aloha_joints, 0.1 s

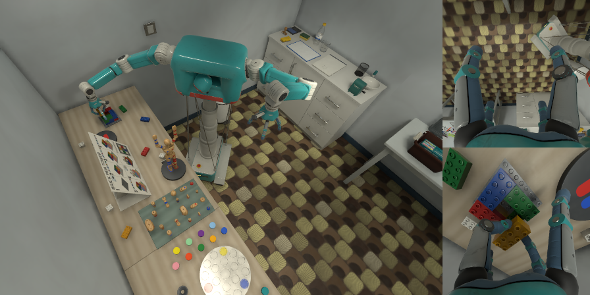R joints -10 63 14 64 66 -82 6, 234 -735 99, 0 1 -100, 79 -62 -1, 25, tips 0 -18 122, 81 0 120, 0 20 123, -75 0 121. L joints 87 75 -51 95 -73 115 -46, 431 352 517, 0 0 -100, -1 -100 0, 126, tips 0 73 123, 73 0 123, 0 -73 123, -73 0 123. Torso joints 566. Base. Camera 1119 218 1321, -54 -4 -84, -19 98 7
[1.516, 1.308, -0.892, 1.658, -1.280, 2.001, -0.802, 1.00, 0.000, 0.073, 0.123, 0.073, 0.000, 0.123, 0.000, -0.073, 0.123, -0.073, 0.000, 0.123, -0.172, 1.104, 0.237, 1.124, 1.144, -1.427, 0.107, 0.20, 0.000, -0.018, 0.122, 0.081, 0.000, 0.120, 0.000, 0.020, 0.123, -0.075, 0.000, 0.121, 0.566, 0.000, 0.000, 0.000]

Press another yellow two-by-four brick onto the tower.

[1.516, 1.308, -0.892, 1.658, -1.280, 2.001, -0.803, 1.00, 0.000, 0.073, 0.123, 0.073, 0.000, 0.123, 0.000, -0.073, 0.123, -0.073, 0.000, 0.123, -0.169, 1.101, 0.235, 1.108, 1.138, -1.418, 0.108, 0.08, 0.000, 0.006, 0.107, 0.085, 0.000, 0.117, 0.000, -0.016, 0.098, -0.075, 0.000, 0.122, 0.566, 0.000, 0.000, 0.000]
